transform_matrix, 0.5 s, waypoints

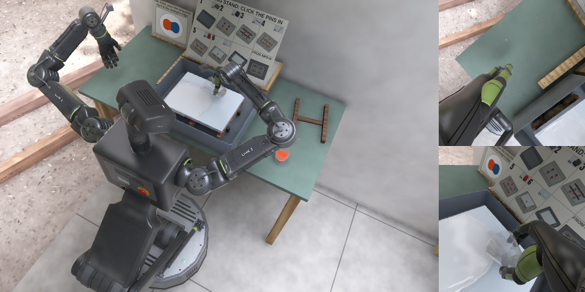R 472 -50 972, -9 19 -98, 91 41 -1, 46, tips 15 15 124, 24 76 125, 6 77 125, -10 43 56, -22 41 51. L 389 342 1012, 9 -78 -61, -14 -62 77, 28, tips 56 -103 74, 27 -143 97, 4 -150 106, -17 -145 98, -40 -123 85. Base. Camera -415 -460 2002, 51 21 -84, 46 -89 6
right matrix: -0.400 0.912 -0.091 0.472 0.893 0.410 0.186 -0.050 0.207 -0.007 -0.978 0.972; gripper: 0.046; thumb: 0.015 0.015 0.124; index: 0.024 0.076 0.125; middle: 0.006 0.077 0.125; ring: -0.010 0.043 0.056; little: -0.022 0.041 0.051
left matrix: 0.985 -0.145 0.091 0.389 -0.019 -0.620 -0.784 0.342 0.170 0.771 -0.614 1.012; gripper: 0.028; thumb: 0.056 -0.103 0.074; index: 0.027 -0.143 0.097; middle: 0.004 -0.150 0.106; ring: -0.017 -0.145 0.098; little: -0.040 -0.123 0.085
base: 0.000 0.000 0.000

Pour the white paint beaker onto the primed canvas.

right matrix: -0.319 0.944 -0.085 0.465 0.900 0.330 0.285 -0.099 0.297 0.014 -0.955 0.979; gripper: 0.031; thumb: 0.016 0.033 0.121; index: 0.022 0.067 0.124; middle: 0.006 0.068 0.123
left matrix: 0.985 -0.146 0.092 0.389 -0.019 -0.622 -0.783 0.343 0.171 0.770 -0.615 1.012; thumb: 0.056 -0.104 0.074; index: 0.026 -0.143 0.097; middle: 0.004 -0.153 0.102; ring: -0.018 -0.144 0.098; little: -0.039 -0.123 0.085
